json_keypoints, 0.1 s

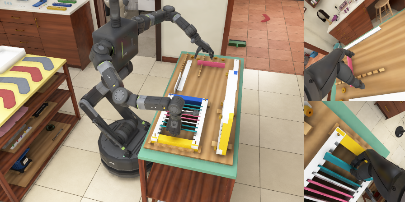R 574 -308 77, -18 65 -74, 12 -73 -67, 2, tips 15 37 124, 24 54 126, 7 55 125, -10 43 56, -22 41 51. L 465 393 140, 0 -1 -100, -93 -36 0, 96, tips 15 12 123, 24 -106 124, 6 -107 126, -10 -40 66, -21 -39 59. Base. Camera 993 -1340 1171, -38 68 -63, 88 47 -3
{"right": {"points": [595.4, -385.5, 165.3, 572.2, -299.6, 84.0, 575.0, -315.7, 69.2], "thumb": [15.5, 37.2, 123.8], "index": [24.0, 53.8, 125.8], "middle": [6.9, 54.7, 125.2], "ring": [-10.0, 43.2, 55.7], "little": [-21.7, 41.4, 50.8]}, "left": {"points": [464.4, 393.4, 259.5, 410.5, 371.6, 139.6, 518.7, 413.5, 139.5], "thumb": [15.0, 11.8, 122.9], "index": [23.5, -106.2, 124.1], "middle": [6.4, -106.5, 125.5], "ring": [-9.6, -40.4, 65.9], "little": [-20.9, -38.6, 59.5]}, "base": [0.0, 0.0, 0.000]}

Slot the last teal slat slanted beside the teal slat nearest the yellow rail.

{"right": {"points": [592.9, -383.2, 162.5, 572.5, -297.4, 80.4, 574.9, -312.0, 67.0], "thumb": [17.9, 52.1, 118.2], "index": [21.8, 46.1, 123.0], "middle": [5.9, 46.9, 121.4], "ring": [-10.2, 43.5, 55.5], "little": [-21.3, 41.4, 50.8]}, "left": {"points": [464.4, 393.5, 259.5, 410.7, 371.7, 139.6, 518.5, 413.5, 139.5], "thumb": [15.3, 11.6, 123.6], "index": [23.6, -106.3, 124.3], "middle": [6.5, -106.7, 125.5], "ring": [-9.7, -40.5, 65.5], "little": [-20.6, -38.7, 59.5]}, "base": [0.0, 0.1, 0.000]}
